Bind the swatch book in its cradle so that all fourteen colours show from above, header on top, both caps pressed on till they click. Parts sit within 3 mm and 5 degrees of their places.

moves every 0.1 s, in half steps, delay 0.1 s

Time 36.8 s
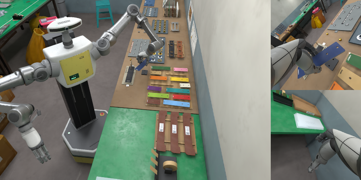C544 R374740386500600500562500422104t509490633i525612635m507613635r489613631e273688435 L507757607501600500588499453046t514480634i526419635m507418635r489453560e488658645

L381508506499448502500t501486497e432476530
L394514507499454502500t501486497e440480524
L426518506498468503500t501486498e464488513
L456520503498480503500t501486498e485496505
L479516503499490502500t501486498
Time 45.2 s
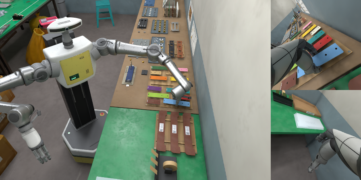C544 R374741386500600500562500422104t509490633i525612635m507613635r489613631e273687435 L576778511500600500482500402045t514480634i526419636m507418635r489457566e531692555

L438414565500470500500t501486498r500499497
L420430587499460502500t501486498i499507499r500499497
L410454599501454503500t501486498r500499497e498462598
L407472604502452504500t501486498
L405480603502450504500t501486498r500499499
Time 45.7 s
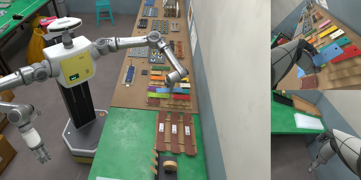C544 R374740386500600500563500422104t509490633i525612635m507613635r489613631e273687435 L559761528501600499510499400045t513480634i526419635m507419635r489455562e532681576

L402486604501450503500t501486498r500498499
L401490606501450503500t501485498r500499499
L401492606500448504500t501485498
L401494606500448504500t501486498
L401496606501450503500t501486498
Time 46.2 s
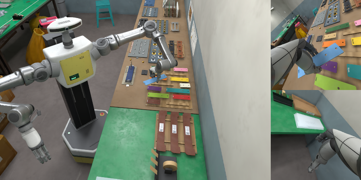C544 R374740386500600500563500422104t509490633i525612635m507613635r489613631e273687435 L534758556502600499553499415045t513480634i526419635m507419635r489453560e524675606

L401498606501450503500t501486498
L401500606500448504500t501486498
L401500606500450504500t501486498
L401502606501450503500t501486498e395460590
L402504604501450503500t501486498e384462583
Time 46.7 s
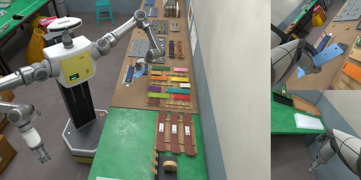C544 R374740386500600500562500422104t509490633i525612635m507613635r489613631e273688435 L505757586501600500587499451045t513481634i526419635m507419635r489453560e497663640

L407508596500454504500t501485498e387464568
L417512587501458503500t501485498
L441518565502468501500t501486498
L463522541500482500500t501486497
L483516520499492502500t501486497
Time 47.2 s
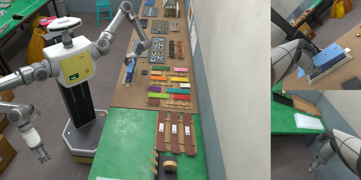C544 R374740386500600500562500422104t509490633i525612635m507613635r489613631e273688435 L485761608501600500599499485045t513480634i526419635m507419635r489453560e475655651

L492506509501496503500t501486498
Lt501486498
Lt501486498
Lt501485498
Lt501485498
Lt501486498
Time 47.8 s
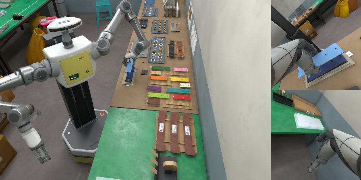C544 R374740386500600500562500422104t509490633i525612635m507613635r489613631e273688435 L483763609500600500599500488045t513480634i526419635m507419635r489453560e474654651

L502508501500498500500t501486498
L503516502t501486498
L503516502498498499500t501486498
L499514502t501486498
L497514501t501485498
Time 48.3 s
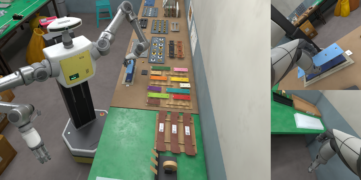C544 R374740386500600500562500422104t509490633i525612635m507613635r489613631e273688435 L484766609500600500599500490045t513480634i526419635m507419635r489453560e477655651

L499518502t501485498m499507499
L499534502t501486498e530516490
L499550502t501486497e542524486
L500556500t501486497e547524482
L499554502t501485497e552520473
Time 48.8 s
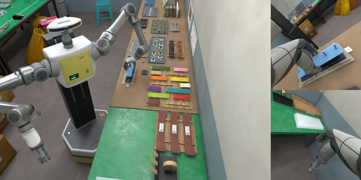C544 R374740386500600500562500422104t509490633i525612635m507613635r489613631e273688435 L484777609500600500599500489045t513480634i526419635m507419636r489453560e486660647

L498536503t501486498e538508477
L499514502t501486498e522502483
L497502501t501486498e506500494
Lt501486498m500507498
Lt501486498
